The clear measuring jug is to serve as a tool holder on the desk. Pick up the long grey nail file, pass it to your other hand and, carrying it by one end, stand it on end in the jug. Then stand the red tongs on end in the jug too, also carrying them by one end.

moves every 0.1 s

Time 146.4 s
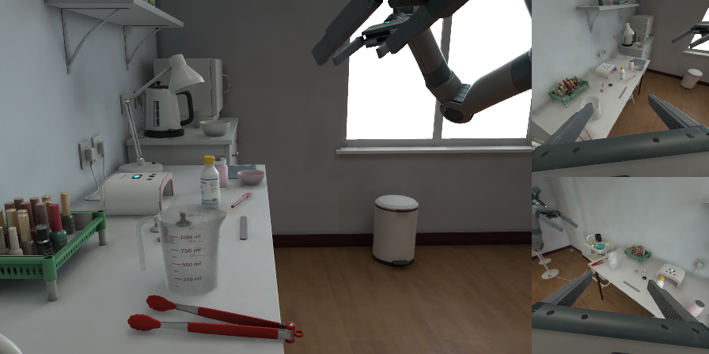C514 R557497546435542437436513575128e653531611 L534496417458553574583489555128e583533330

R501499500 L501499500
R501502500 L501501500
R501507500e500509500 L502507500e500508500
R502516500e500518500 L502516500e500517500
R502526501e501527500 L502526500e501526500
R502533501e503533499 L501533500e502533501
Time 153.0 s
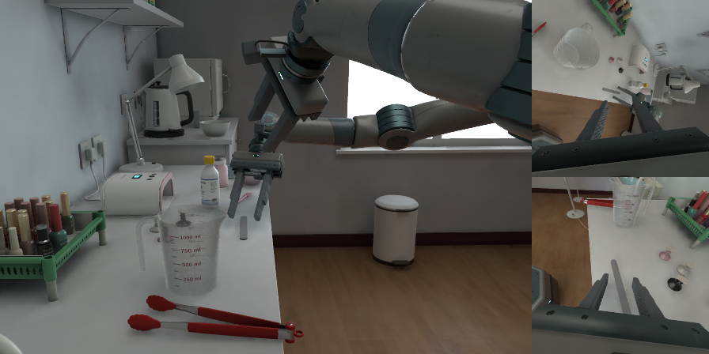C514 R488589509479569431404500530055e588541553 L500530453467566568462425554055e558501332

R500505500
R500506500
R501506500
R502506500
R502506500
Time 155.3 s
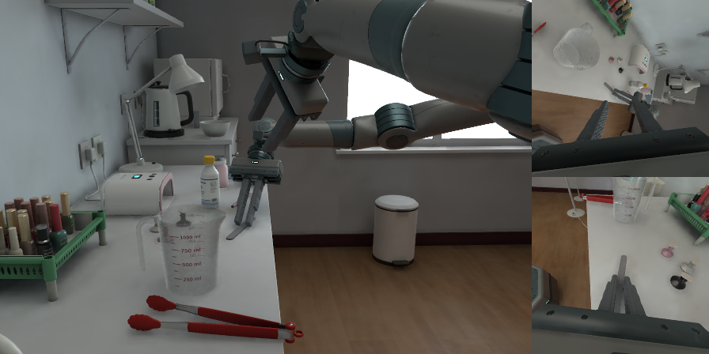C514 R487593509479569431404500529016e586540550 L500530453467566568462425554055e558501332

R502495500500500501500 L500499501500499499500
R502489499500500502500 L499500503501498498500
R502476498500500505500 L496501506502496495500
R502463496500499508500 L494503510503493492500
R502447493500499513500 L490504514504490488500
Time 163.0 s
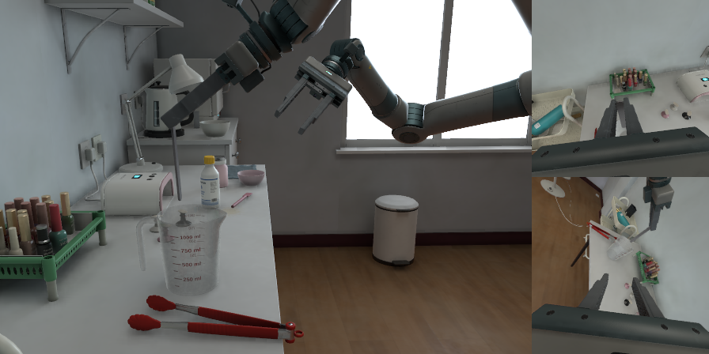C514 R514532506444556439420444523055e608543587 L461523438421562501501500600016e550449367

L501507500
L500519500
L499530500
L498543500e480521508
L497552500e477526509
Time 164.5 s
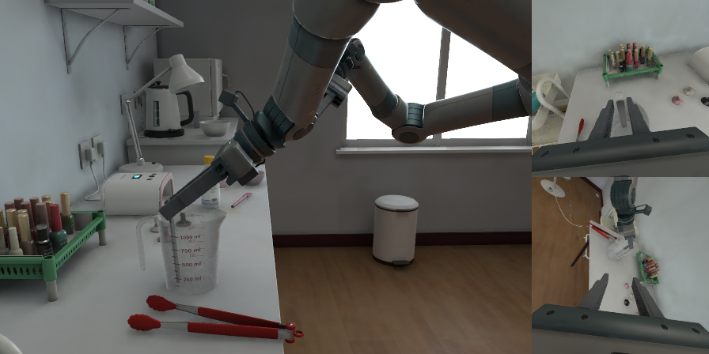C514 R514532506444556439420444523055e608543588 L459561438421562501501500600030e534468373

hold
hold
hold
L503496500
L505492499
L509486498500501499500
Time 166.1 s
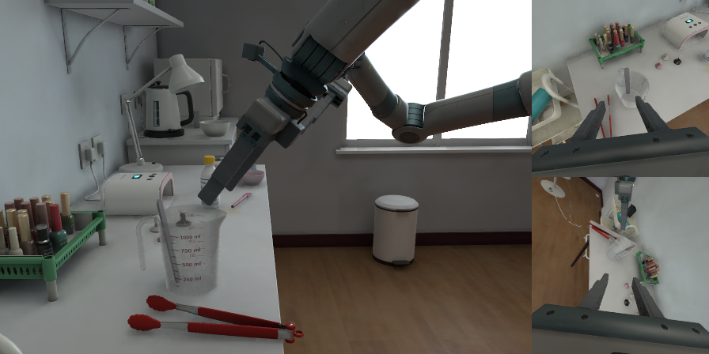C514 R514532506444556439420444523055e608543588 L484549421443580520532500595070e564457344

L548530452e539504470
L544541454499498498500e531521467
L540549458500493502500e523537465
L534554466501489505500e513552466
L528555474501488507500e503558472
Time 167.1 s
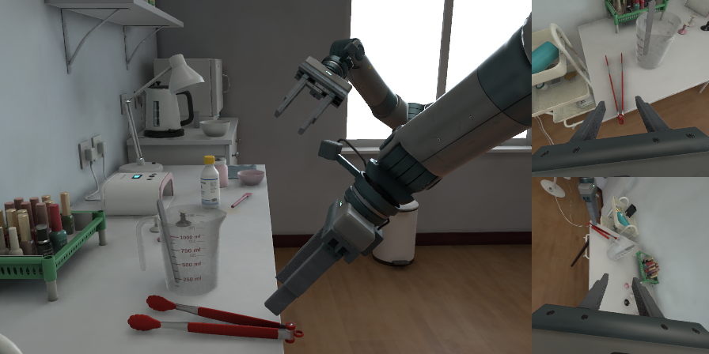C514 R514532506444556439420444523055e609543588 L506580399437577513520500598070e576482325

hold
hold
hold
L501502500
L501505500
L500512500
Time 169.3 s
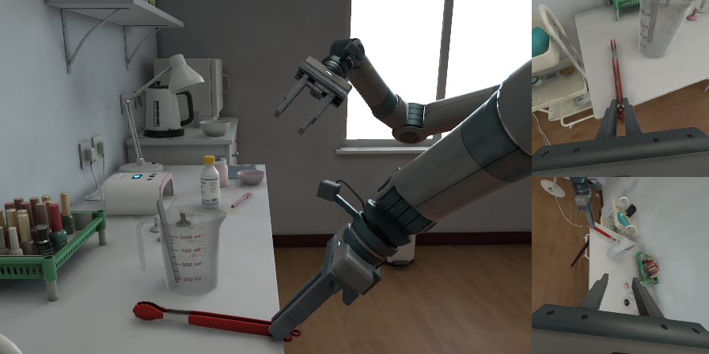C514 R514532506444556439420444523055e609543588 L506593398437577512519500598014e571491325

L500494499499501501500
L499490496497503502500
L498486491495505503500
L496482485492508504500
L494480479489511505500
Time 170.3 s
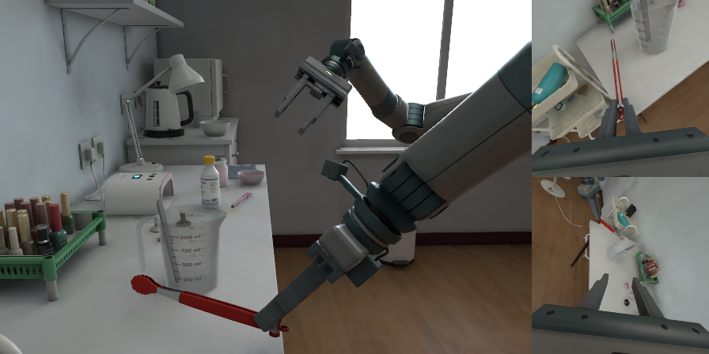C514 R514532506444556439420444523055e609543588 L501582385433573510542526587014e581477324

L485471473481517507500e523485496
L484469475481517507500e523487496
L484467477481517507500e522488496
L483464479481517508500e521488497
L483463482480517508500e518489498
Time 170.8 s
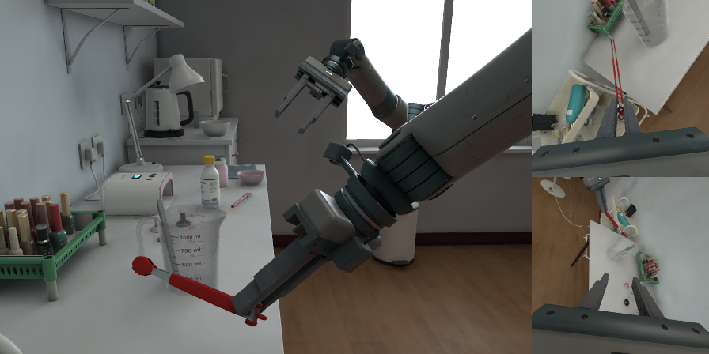C514 R514532506444556439420444523055e608543588 L495571375429570509557550565014e590470323

L482461484480516508500e516490499
L483460487480516507500e514490500
L483458490480516507500e512489501
L483456493480516506500e508483505
L484455497479516506500e504475511
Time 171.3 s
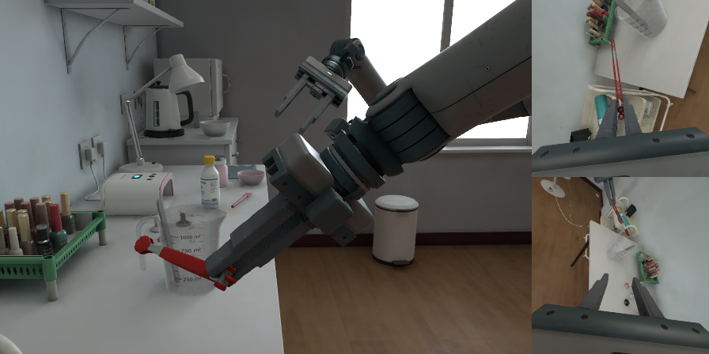C514 R514532506444556439420444523055e609543588 L487556370425566507563569535014e596464324

L485454500479515506500e500468517
L486454503479515506500e498463522
L486453507479515506500e498466522
L488454511479515506500e498469521
L489454514479515506500e500475518
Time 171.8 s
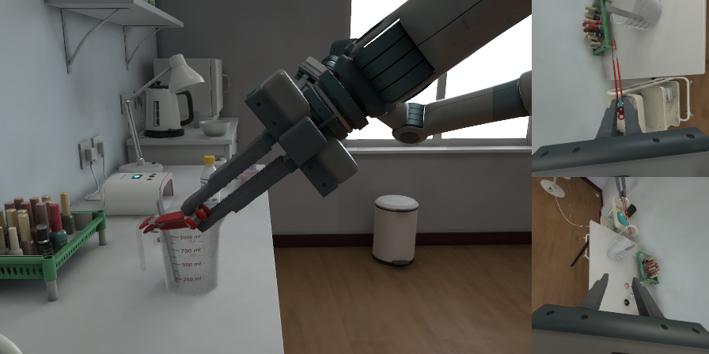C514 R514532506444556439420444523055e609543588 L481539371422562504562578501014e596450332

L490455518478514506500e499476518
L491455521478514505500e498478518
L493456525478514505500e497482516
L495458528478514505500e496487512
L497460532478514505500e494492509
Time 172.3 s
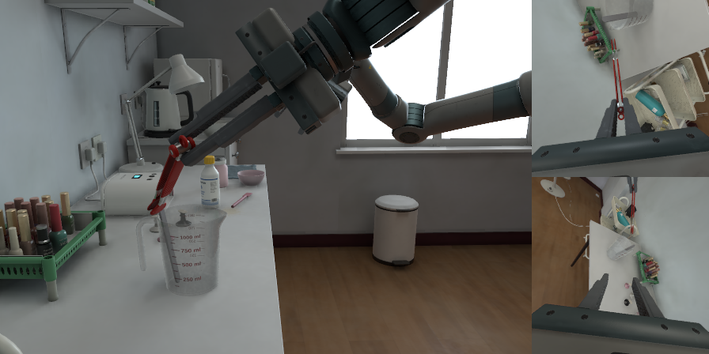C514 R514532506444556439420444523055e608543588 L478522379419558501554577466014e596441339

L498463534478513505500e492496507
L499465538478513504500e488498506
L501468541477513504500e484500506
L502470543477513504500e480502507
L504473545477513504500e478497513
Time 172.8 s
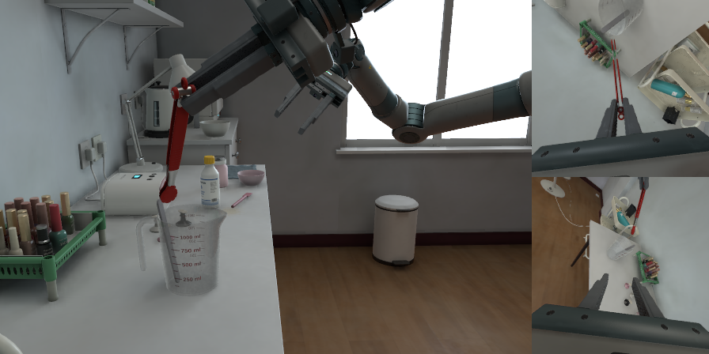C514 R514532506444556439420444523055e608543587 L477510394416554497542563435013e591439343

L505477547477512503500e475495516
L506479549477512503500e471495520
L507483551477512503500e466497522
L507486553477512503500e464498524
L509490554476512503500e461498529
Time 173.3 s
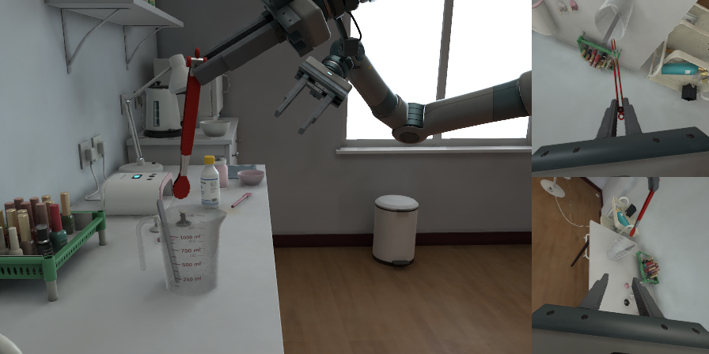C514 R514532506444556439420444523055e608543587 L478502412413550494528540413013e581436351

L509493554476511502500e460497534
L510496553477511502500e460497538
L510498551479510502500e461498539
L509500544481509502500e465500535
L508501536485507501500e469503530
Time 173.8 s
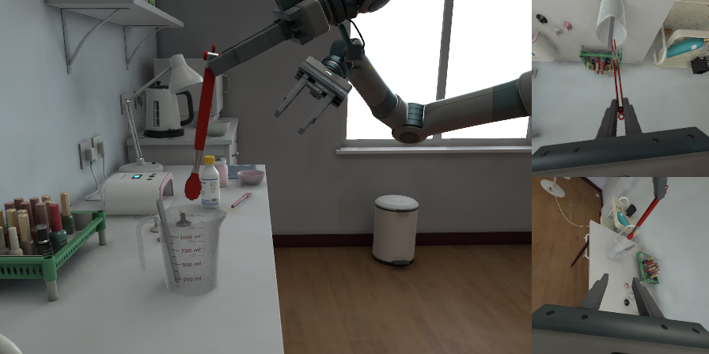C514 R514532506444556439420444523055e608543587 L481501432411546491515511402013e567434365

L506501526489505501500e476505521
L505500517493503501500e482506512
Le489505506
hold
L502499502499501500500
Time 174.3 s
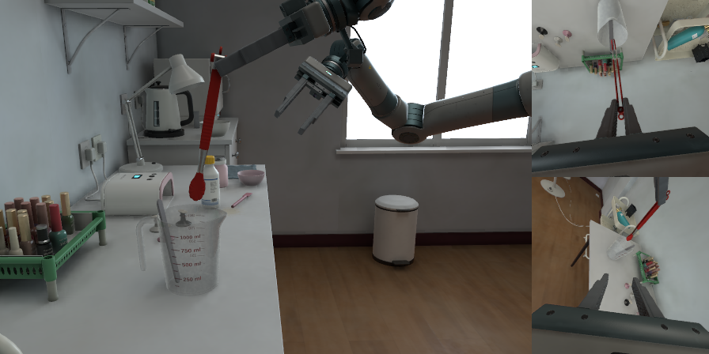C514 R514532506444556439420444523055e608543587 L483502439411544491511501401013e560436370

hold
hold
L501498500500500500500
hold
L502498500
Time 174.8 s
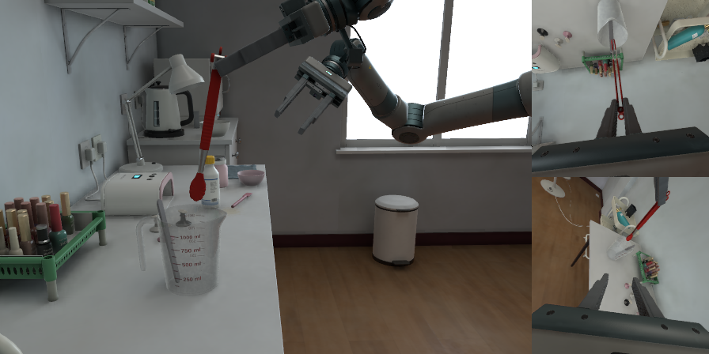C514 R514532506444556439420444523055e608543587 L483502439411545491510500401013e560436370

L502502501e493504502
L502507501500499501500e487509503
L502517502500497501500e477516508
L503528502500496502500e472516517
L504540503499494502500e462523525
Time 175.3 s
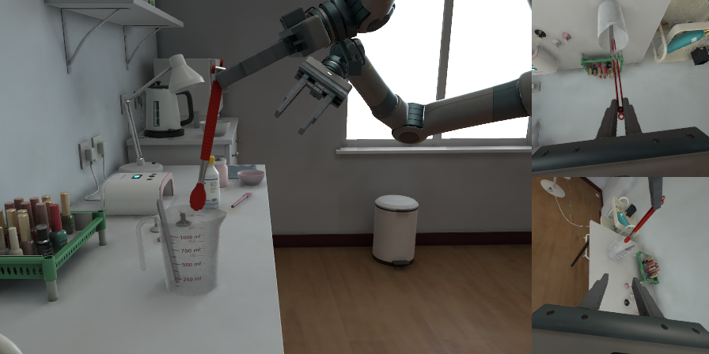C514 R514532506444556439420444523055e608543587 L483508439411544488513501401013e555439371

L504549504499493503500e455528532
L504554504499493502500e455530536
L503556504500494502500
L503553502
L503547501500498501500
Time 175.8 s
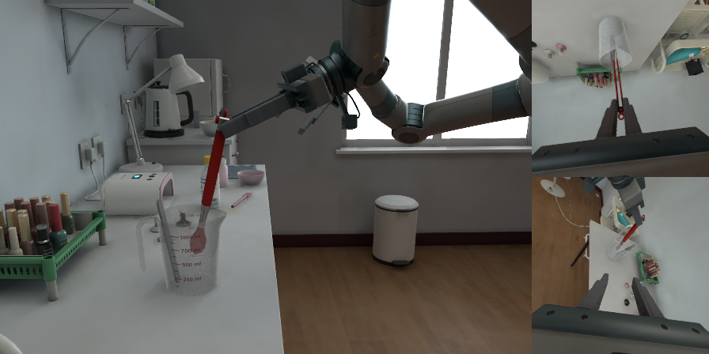C514 R514532506444556439420444523055e608543587 L483529441411541481521500402013e540450384

L502536500
L502526500
L501516500
L501509501
hold
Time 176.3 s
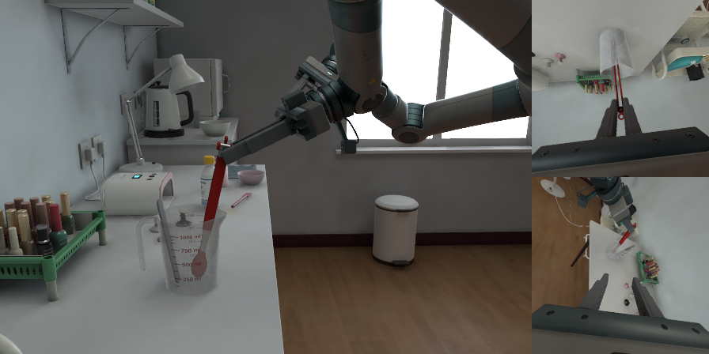C514 R514532506444556439420444523055e608543587 L484538441411541481521500402013e534455390

hold
hold
L502498500
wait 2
L501499500
L501502500
L501504500
L502506500
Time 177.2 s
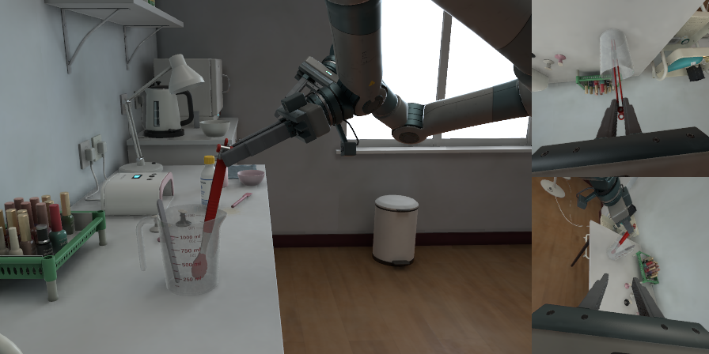C514 R514532506444556439420444523055e608543587 L483539441411541481521500402013e534456390

L502506500
L502498500
hold
L500498500
hold
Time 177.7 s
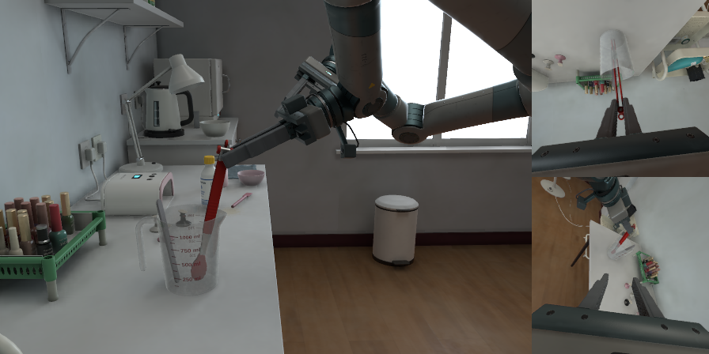C514 R514532506444556439420444523055e608543587 L483540441411541481521500402013e533456391

hold
hold
L502498501500500500510
L502498500500500500503
hold
L501499500
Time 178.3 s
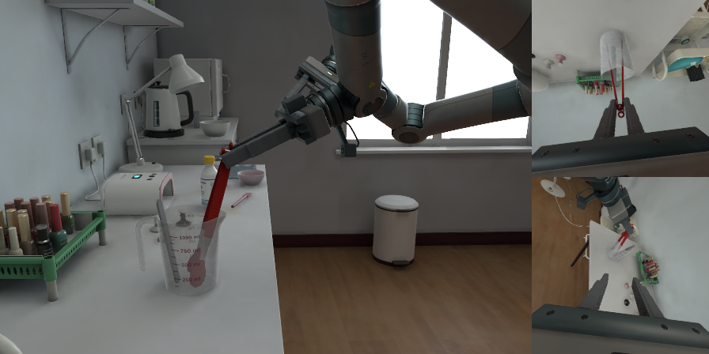C514 R514532506444556439420444523055e608543587 L484539441411541481521500402018e533456391

L501499500500500500511
hold
L501499500500500500540
L502495501
L504490501
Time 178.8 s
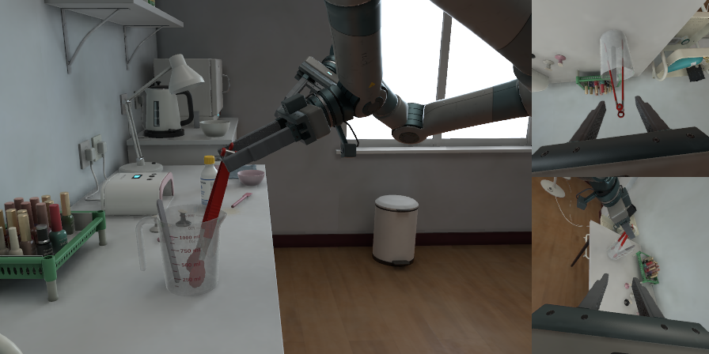C514 R514532506444556439420444523055e608543587 L484539441411541481521500402069e534456390

L508479502
L512467503
L515455503
L518448504e524472489
L518447504e521480484
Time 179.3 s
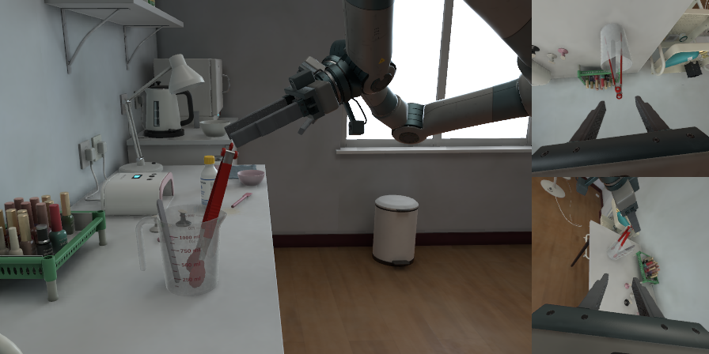C514 R514532506444556439420444523055e608543587 L487528442411541481521500402069e540448387

L517449504e517488482
L514458502e513492485
L511469501e510493491
L507481501e506495497
L504490501
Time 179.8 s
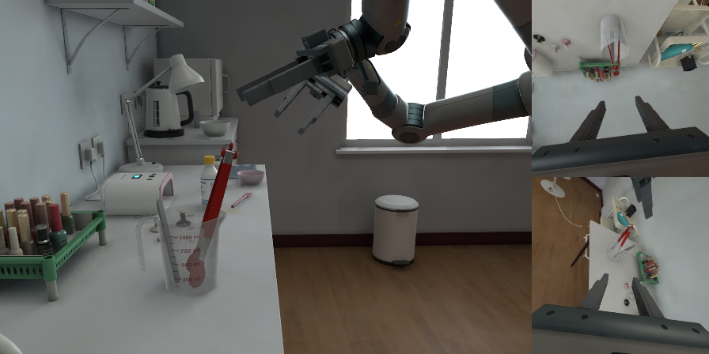C514 R514532506444556439420444523055e608543587 L492513443411541481521500402069e546444381

hold
hold
hold
hold
hold
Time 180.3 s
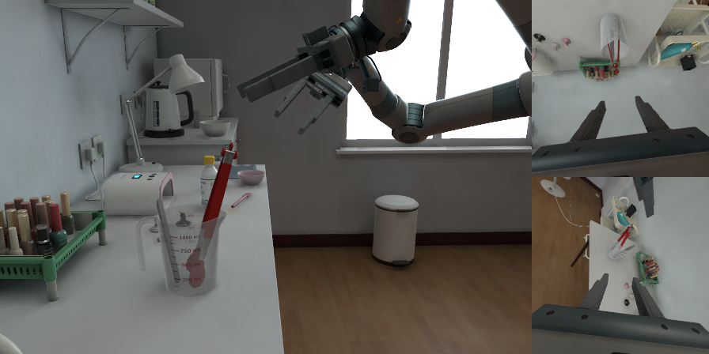C514 R514532506444556439420444523055e608543587 L492512443411541481521500402069e546443381

hold
hold
hold
hold
hold
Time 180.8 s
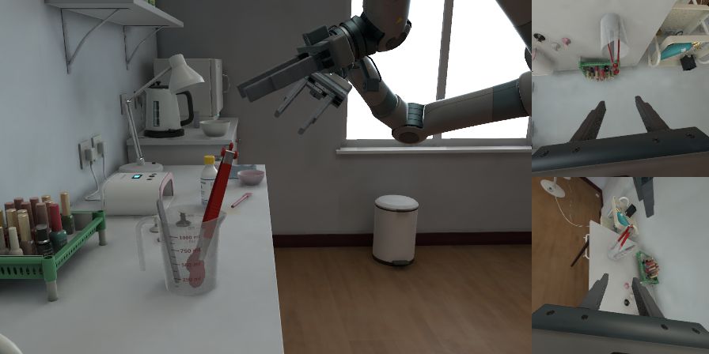C514 R514532506444556439420444523055e608543587 L492512443411541481521500402069e546443381

done
